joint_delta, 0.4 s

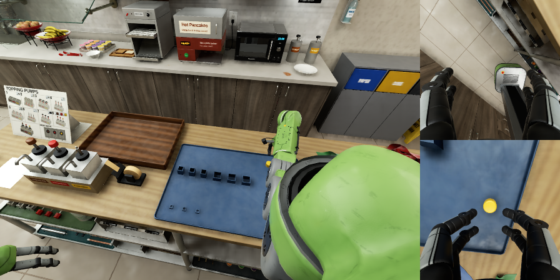R joints 56 46 -1 51 141 117 121, 404 -668 64, 0 0 -100, 82 -58 0, 44, tips 19 -30 147, 18 30 146, -18 31 146, -18 -30 147. L joints 17 -19 84 50 65 -154 138, 469 317 190, 0 0 -100, 0 -100 0, 126, tips 18 74 147, 18 -74 147, -18 -74 147, -18 74 147. Torso joints 835. Base. Head -35 45. Camera 100 -48 804, 58 -41 -71, -57 -82 0

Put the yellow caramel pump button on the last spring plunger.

R500527457439559386558499i500500500m500500500r500500500 L501500500500500500500500 B500500500
